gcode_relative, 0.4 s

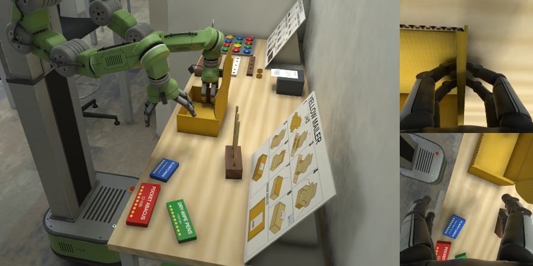R 472 -226 992, 8 31 -95, 93 33 18, 126, tips 19 -74 147, 18 74 146, -18 75 146, -18 -75 146. L 549 114 874, 1 1 -100, 1 100 1, 7, tips 19 5 144, 18 -18 143, -18 -19 143, -18 4 145. Base. Camera 737 -1128 1583, -15 80 -58, 98 19 2

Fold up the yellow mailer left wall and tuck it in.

T2 G91 G1 X0.0 Y-3.8 Z11.8 A-0.4 B0.5 C-0.5 S12.0
T2 M100 (thumb) 0.0 3.1 0.6
T2 M100 (index) 0.0 -2.9 0.3
T2 M100 (middle) 0.0 -2.8 0.3
T2 M100 (ring) 0.0 2.8 0.6
